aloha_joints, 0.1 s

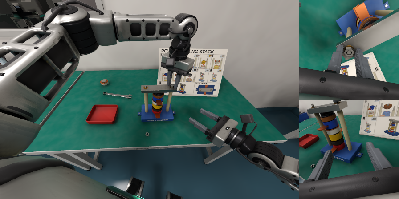R joints 26 65 -61 122 -124 -2 -3, 413 -98 134, 57 80 -18, 82 -58 0, 68. L joints 103 15 -98 78 -77 88 -142, 491 35 218, 0 -1 -100, 41 91 0, 25. Torso joints 416. Base. Head 17 46. Camera 117 24 490, 66 21 -72, 30 -95 0
[1.792, 0.261, -1.708, 1.353, -1.343, 1.536, -2.486, 0.23, 0.461, 1.129, -1.070, 2.133, -2.164, -0.041, -0.053, 0.62, 0.416, 0.000, 0.000, 0.000, 0.305, 0.801]

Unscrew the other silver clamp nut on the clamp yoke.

[1.797, 0.259, -1.715, 1.352, -1.338, 1.532, -2.592, 0.23, 0.461, 1.129, -1.071, 2.133, -2.164, -0.041, -0.053, 0.62, 0.416, 0.000, 0.000, 0.000, 0.303, 0.798]
